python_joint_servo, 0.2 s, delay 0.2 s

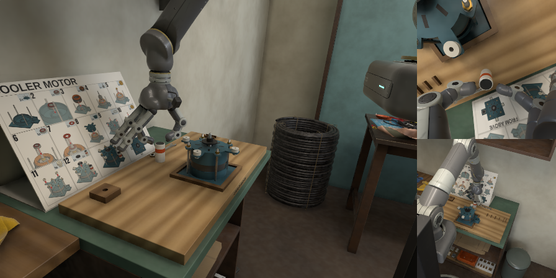R joints 8 56 4 87 -17 43 -66, 670 -49 90, 0 0 -100, 59 81 0, 37, tips 0 -31 158, 30 124 157, 0 29 161, -30 124 157. Torso joints 884. Camera 305 635 379, 28 -90 -34, -95 -32 6
arm.servo_j([0.136, 0.972, 0.077, 1.519, -0.296, 0.758, -1.146])
arm.gripper.move(0.037)
arm.move_thumb(0.000, -0.031, 0.158)
arm.move_index(0.030, 0.124, 0.157)
arm.move_middle(0.000, 0.029, 0.161)
arm.move_ring(-0.030, 0.124, 0.157)
torso.move(0.884)

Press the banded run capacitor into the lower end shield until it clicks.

arm.servo_j([0.135, 1.002, 0.076, 1.509, -0.292, 0.731, -1.136])
arm.move_middle(0.000, 0.029, 0.160)
